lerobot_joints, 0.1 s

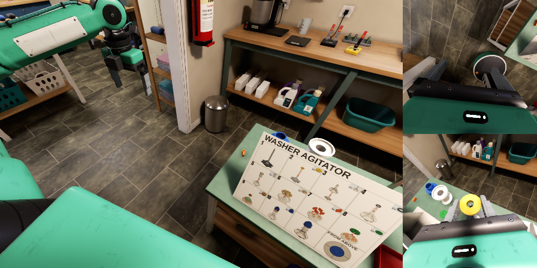R joints 112 80 -120 98 -78 29 -12, 664 -493 308, 73 30 -61, 38 -92 0, 51. L joints 116 74 -101 108 102 -102 34, 501 438 391, -1 0 -100, -1 -100 0, 110. Torso joints 650. Base. Camera 129 32 701, 63 27 -73, 39 -92 0
{"right_j1.pos": 112.3, "right_j2.pos": 80.4, "right_j3.pos": -120.2, "right_j4.pos": 98.2, "right_j5.pos": -78.0, "right_j6.pos": 29.4, "right_j7.pos": -11.8, "right_grip.pos": 46, "left_j1.pos": 116.4, "left_j2.pos": 73.5, "left_j3.pos": -101.1, "left_j4.pos": 107.9, "left_j5.pos": 101.6, "left_j6.pos": -101.7, "left_j7.pos": 34.5, "left_grip.pos": 100, "t1.pos": 650.2, "forward.pos": 0.0, "left.pos": 0.0, "turn_left.pos": 0.0}

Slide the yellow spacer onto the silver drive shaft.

{"right_j1.pos": 110.4, "right_j2.pos": 80.0, "right_j3.pos": -120.6, "right_j4.pos": 97.8, "right_j5.pos": -77.9, "right_j6.pos": 27.1, "right_j7.pos": -12.4, "right_grip.pos": 43, "left_j1.pos": 116.4, "left_j2.pos": 73.5, "left_j3.pos": -101.1, "left_j4.pos": 107.9, "left_j5.pos": 101.6, "left_j6.pos": -101.7, "left_j7.pos": 34.4, "left_grip.pos": 100, "t1.pos": 650.3, "forward.pos": 0.0, "left.pos": 0.0, "turn_left.pos": 0.0}
